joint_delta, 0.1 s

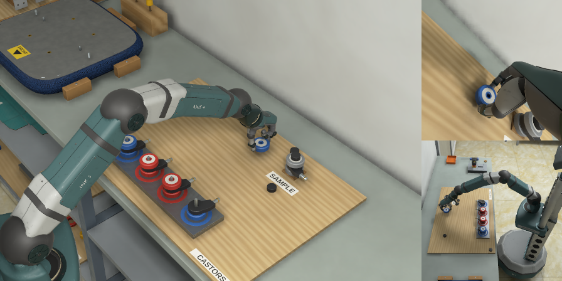R joints -23 47 73 23 0, 709 297 38, 0 0 -100, 92 40 0, 26, tips 15 17 124, 16 73 125, 6 44 72. Torso joints 478. Base. Camera 174 -992 1264, 22 72 -66, 96 -29 0

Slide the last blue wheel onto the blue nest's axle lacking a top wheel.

R510420620461500485t501520496i502481495m500500497 B500500500
